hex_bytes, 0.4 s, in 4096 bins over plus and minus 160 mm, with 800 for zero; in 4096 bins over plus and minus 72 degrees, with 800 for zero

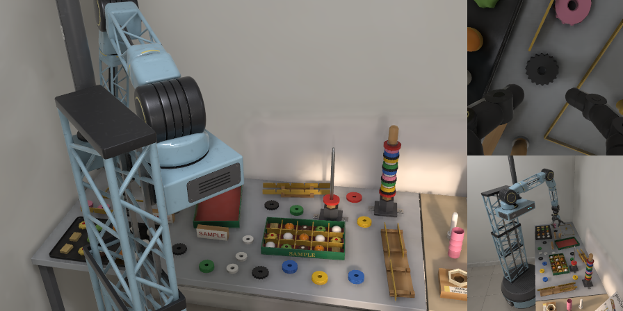R -457 1164 1709, 0 100 0, -18 0 98, 48, tips 0 -37 176, 30 125 157, 0 34 179, -30 125 157. Base. Camera 2009, -3 51 86, 100 6 0

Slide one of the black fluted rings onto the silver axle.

8077F8856800800800B7280080E8018008008008007D67F9800800800800800800
